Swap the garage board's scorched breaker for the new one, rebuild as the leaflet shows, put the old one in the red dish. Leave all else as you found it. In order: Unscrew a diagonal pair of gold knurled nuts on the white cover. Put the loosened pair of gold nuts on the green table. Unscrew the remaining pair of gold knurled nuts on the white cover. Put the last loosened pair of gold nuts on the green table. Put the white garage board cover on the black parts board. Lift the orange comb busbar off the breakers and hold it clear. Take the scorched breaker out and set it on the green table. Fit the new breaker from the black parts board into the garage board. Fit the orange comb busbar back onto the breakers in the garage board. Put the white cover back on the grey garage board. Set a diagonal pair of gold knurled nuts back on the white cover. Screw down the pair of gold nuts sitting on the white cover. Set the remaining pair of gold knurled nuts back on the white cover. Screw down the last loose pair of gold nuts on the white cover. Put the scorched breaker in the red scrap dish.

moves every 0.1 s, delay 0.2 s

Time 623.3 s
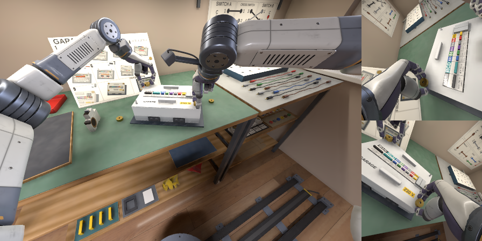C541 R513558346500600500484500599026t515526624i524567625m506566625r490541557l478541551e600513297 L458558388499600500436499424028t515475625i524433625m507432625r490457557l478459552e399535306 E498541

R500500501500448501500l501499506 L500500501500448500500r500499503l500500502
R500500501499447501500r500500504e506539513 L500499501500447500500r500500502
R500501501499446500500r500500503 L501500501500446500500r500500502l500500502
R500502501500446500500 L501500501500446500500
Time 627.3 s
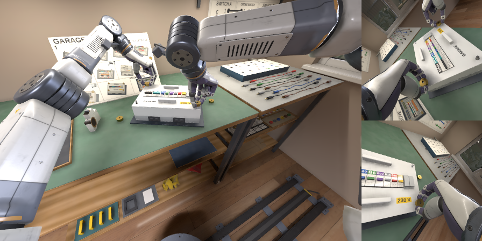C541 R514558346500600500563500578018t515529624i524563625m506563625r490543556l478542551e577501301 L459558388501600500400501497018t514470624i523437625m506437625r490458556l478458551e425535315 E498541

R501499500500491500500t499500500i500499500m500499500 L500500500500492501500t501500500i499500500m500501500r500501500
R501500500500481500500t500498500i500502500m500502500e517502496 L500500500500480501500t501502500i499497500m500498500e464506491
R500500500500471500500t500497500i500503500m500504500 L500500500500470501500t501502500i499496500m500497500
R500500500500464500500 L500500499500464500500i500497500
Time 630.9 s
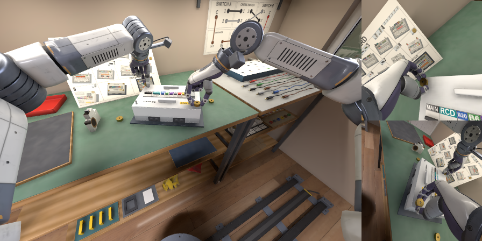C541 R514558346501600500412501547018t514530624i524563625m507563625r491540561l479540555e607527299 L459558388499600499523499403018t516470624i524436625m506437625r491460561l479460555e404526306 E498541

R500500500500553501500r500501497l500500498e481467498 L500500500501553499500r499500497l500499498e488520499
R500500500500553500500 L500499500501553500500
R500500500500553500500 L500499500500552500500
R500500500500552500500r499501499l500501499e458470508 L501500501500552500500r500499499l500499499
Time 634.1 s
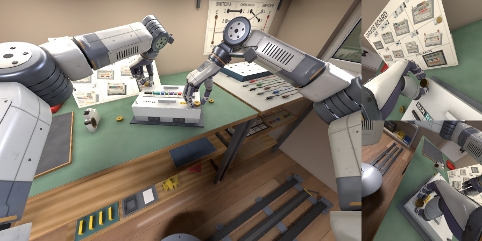C541 R513558346500600500409500458027t515526624i524568625m507568625r490540566l479538559e592537312 L458558388500600500591500458027t515474625i523432625m506432625r490460566l478461559e432522312 E498541

L500500499
hold
Rt500505500i500496500m500495500 Lt500494500i500504500m500505500
L500501500499501500500
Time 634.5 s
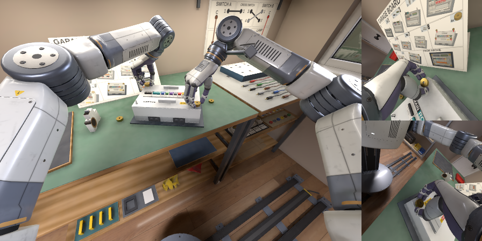C541 R514558346500600500414500450027t515526624i524568625m507568625r490540566l478539559e591537313 L458558388500600501595500468027t515474625i523432625m506432625r490460566l478461559e434522313 E498541

R500500500500501500500i500496500m500495500 L500500500499502500500i500504500m500505500
R500501500500503500500t500499500i500496500m500499500 L500500500500503500500t500500499i500504500m500505500
R500501500500506500500i500496500 L500501500500505500500t500494498i500501499m500502499r500500499
R500500500500512500500t500502499i499500500m500498499 L500501500500511500500t500488497i500503499m500504498r500500497l501500498
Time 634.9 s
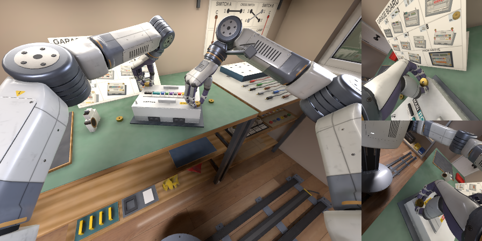C541 R513558346500600500413500450021t515528625i524564625m507565626r490540566l478539559e591537312 L459558388500600500594500466021t516472625i523435625m506436626r490460566l478461559e434522313 E498541

R500500500500521500500t500509498i499499499m499495498r500500499l501500499 L500500500500521500500t501482495i499505498m500505497
R500500500500537500500t501513497i499497499m499494498r500500497l501500497e527491482 L499500500500538500500t500484496r500500497l501500497
R500500500500551500500t501511498 L499500501500551500500r500500497e447499485
R500500500500556500500i499495499m500494498r500500497 L499500500500556499500m500506498l500500498
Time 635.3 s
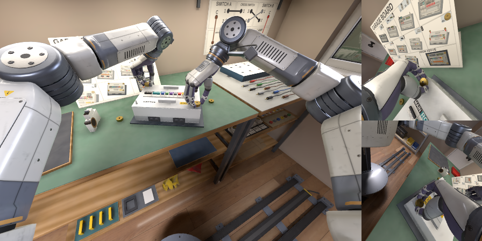C541 R513558346500600500406500466020t515528624i524564625m507564625r490540566l479539559e595537310 L459558388500600500587500451019t516470624i524436625m506437625r490460564l479461558e428522312 E498541

R500500500500554500500t502512497i499494498m500493497r500500497l501500498 L499500500500554499500r500500497l500500498
R500500501500553500500t502513496i499493498m500492497l501501498 L499500501500553499500e460515487
R500500500501553501500r500500497l500501498 L500500501500553500500t500486496i499506499r500500497l500499498
R500500500500552501500r500500497l500500498e491468492 L500500501500553500500
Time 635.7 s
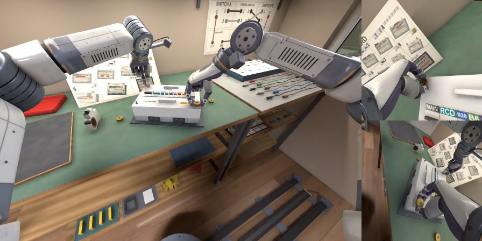C541 R514558346501600500408501538019t515530624i524563625m506564625r490540562l479539556e606530301 L459558388500600499532499405018t516469624i523436625m506437625r491460561l479460555e408523306 E498541

R500500500500552500500l500500498 L500500501500553499500i499507498m500507497r499499497l500499498
R500500501500553500500 L500500501500553499500
R500500501500553500500r500501498l500501498e462467506 L500500501501553499500
R500500501500553500500 L500500501501552500500i499506498r500499499l500499499
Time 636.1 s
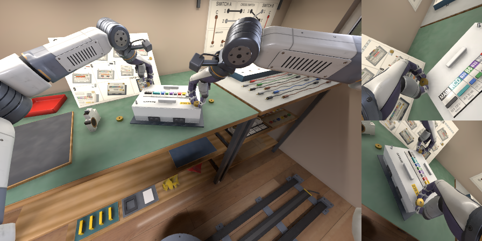C541 R514558346500600500466500594018t515530624i524563625m506564625r491540559l479540553e600514298 L459558388499600499450499413018t516469624i523436625m506437625r490459558l479459552e399534305 E498541

R500500500500545500500 L501500500501544500500
R500500500501535500500r499501499l500501499 L501501500500535500500
R501500500500530500500e472488504 L501500500500531500500t499486496m500506498r500498499
R501500500500529500500 L501500500500529501500
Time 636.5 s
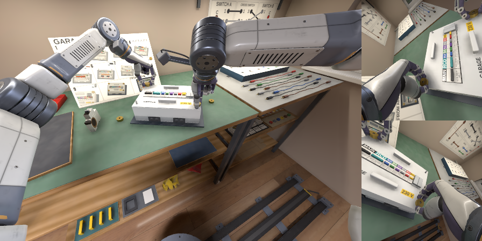C541 R514559346500600500533500594018t515530624i524563625m506563625r491540557l479541551e585505300 L459559388500600500407500463018t517469625i523436625m506437625r490458556l478458551e410537311 E498541

R500500500500520500500r500502499 L501500500500521501500
R501500500500509500500
hold
hold
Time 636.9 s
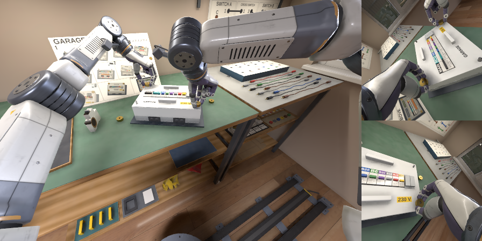C541 R514559346500600500561500579018t515530624i524563625m506563625r490541556l478541551e577502302 L458559388501600500400501495018t516470625i523436625m506437625r490457556l478458551e423535315 E498541

R500500500500496500500t501509498i499496499m500496499 L501500500500497501500t499491497i500504499m500504498
R500500500500491500500t500502500i500499500m500499500 L500500500500492501500t500498500i500501500m500501500
R500500500500481500500t500498500i500502500m500501500 L500500500500481500500t500501500i500498500m500498500
R500500500500471500500t500497500i500504500m500504500 L500500500500471500500t500503500i500496500m500496500
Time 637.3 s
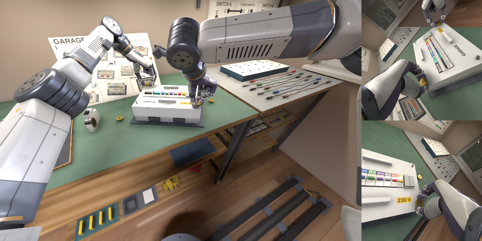C541 R513558346500600500560499580019t516529624i524563625m506563626r490543556l478541551e578503302 L459559388500600500400500494019t516470625i524436625m506437625r490457556l478458551e422535315 E498541

R500500500500466500500t499497500e531511493 L500500500500465500500
R500500500500461500500 L500500500500460500500e462499483
R500500500499454500500i500501500m500502500r500499502l500499501 L500500499501454499500t500502500i500501500m500499500r500501501l500501501
R501500500499449500500r500497503l500499503 L500499499501450499500i500501500r500501502l500500503
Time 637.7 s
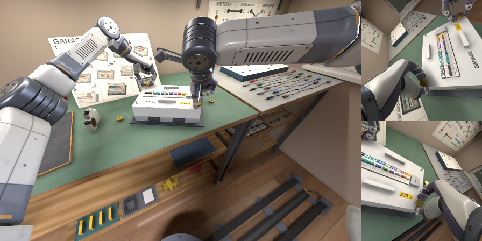C541 R513558346500600500530500595025t516526624i524566625m506566626r490543556l478541551e587506300 L458559388499600500408499460025t516473625i524433625m506434625r490457556l478458551e409538311 E498541

R501500500500448501500i500501500r500498506l501497504e536531493 L501500500500448499500i500500501m500499500r500502506l501502505e489481488
R501500500500449501500r500499504l501499506 L502500500500448500500i500499500r500501504l500501503
R500500500500448501500r500500503l500500504 L501500500500447500500i500499500r500503504
R500500501500447500500r500500502l500500503e508546515 L501499500500447500500t499500500r500502503l500500502
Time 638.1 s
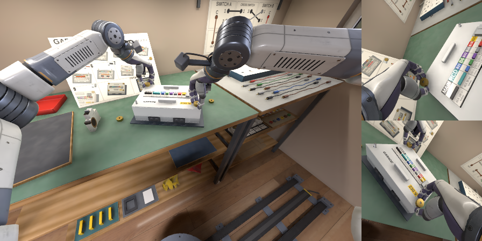C541 R513558346501600500462501593027t515525625i524567625m506568626r490540559l478540553e602516297 L458558388500600500454500411027t516475625i524433625m506433625r490458558l478459554e399533305 E498541

R500500501500447500500r500500502l500500502e495556525 L500500501500446500500r500501503
R501502501500444500500r500500502 L500500501500444500500r500500502
R501502501500442500500r500500502l501500502 L500501501500442500500r500500502l500500502
R500500500500441500500r500500502 L501500500500441500500r500500502e560494516
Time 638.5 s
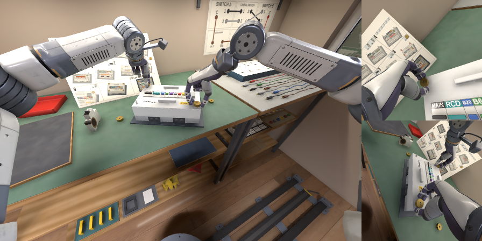C541 R513558346501600500409501542028t515525625i524568625m506568626r490540563l478539558e605534303 L458559388500600500527500404028t515475625i524432625m506432625r490461563l478460557e407525306 E498541

R499500500500455500500r500500502 L501500499500455500500
R499500500500478500500 L501500498499478500500r500499501l501501501
R499499499500494500500 L500500498499494500500
R499499499
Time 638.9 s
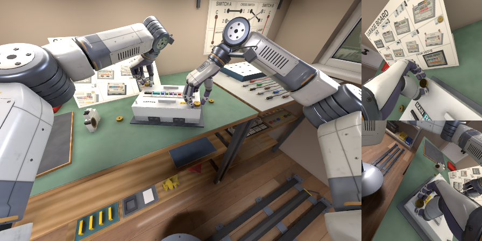C541 R513558346500600500405500467028t515525625i524568625m506568626r490540565l479539560e594542312 L458558389500600501586501449028t515475625i524432625m506432625r490461566l478460559e427522312 E498541

R500500500
hold
Rt500502500i500499500m500498500 Lt500497499m500501500
Rt500506500i500495500m500494500 Lt500494499i500504500m500504500
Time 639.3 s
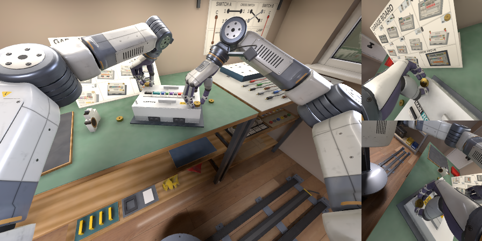C541 R513558346500600500407500462028t515525625i524568625m506568626r490540566l479539560e593543312 L458558388500600500589500454028t515475625i524432625m506432625r490460566l479461559e429522312 E498541

R500500500500501500500 Lt500494500
R500500500500502500500t500501500i500495500m500494500 L500501500500502500500t500499500i500504500m500504500
R500500500500503500500i500494500m500499500 L500501500500504500500t500502500i500504500m500505500
R500500500500508500500t500505499i500498500m500497499 L499500500500508500500t500498500i500501500m500501500
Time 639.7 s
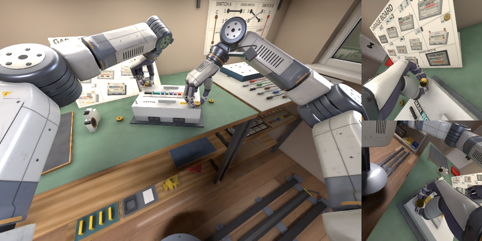C541 R513558346500600500407500463021t515528625i524564626m506564626r490540566l479539560e593543312 L458558388500600500589500454022t515472624i524435625m506435625r490460566l479461559e429522312 E498541

R500500500500515500500t501512498i499497499m500495498r500500499l500500498 L500500500500515500500t501491498i499502499m500501499r500500499l500500499
R501500500500529500500t502517496i499496498m500493497r500500497l500500497 L501500500500528500500t501484496i499503498m500502498r500500497l500500497
R500500500500544499500t502513496i499496498m500494497e528489481 L500500501500543500500t501484495i499506498m500505498l501500497e458501488
R500500500500553500500r500500497l501500497 L499500500500553500500m500506498r500500497
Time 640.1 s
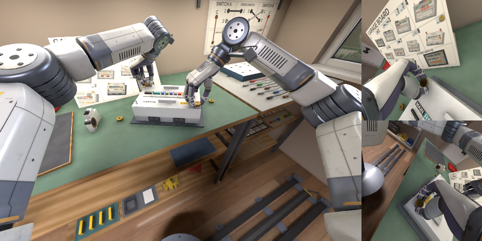C541 R513558346500600500402500479019t514529625i524563626m506563626r490540565l479539559e597542310 L458559388500600500580500440020t515471624i524436625m506436625r490460566l479461559e421522311 E498541

R499500500501555500500t502512496i499494498m499493497r500500497 L499500500500555500500t501486496r500500497l501499498
R499500500500554501500t502514496i498493498m499492497l501501498 L500500501500555499500l500500498e461515487
R500499500500554501500t502515496r500500497l500500498 L500500501500555499500r500500497l500500498
R500499500500554500500l500500498e491470497 L500500501500554499500r500500497l500500498
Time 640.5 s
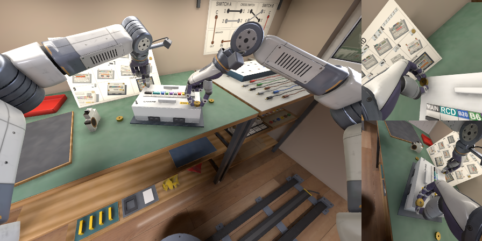C541 R513558346501600500409501541018t515530624i524563625m506563626r490540562l479539556e605537304 L458559388499600500529500404018t516470624i524436625m506437625r490460562l479461556e407525307 E498541

R500500500500554500500i499493498r500501497l500500498 L500500501500554500500
R500500500501553500500l500501498 L500500500500552500500t499486496r500499497l500499498
R500500500500553500500e464470510 L501500500500552500500
R500499500500551500500t503515496m500492497r499501498l500501499 L501500500500551500500t496486496i499507498
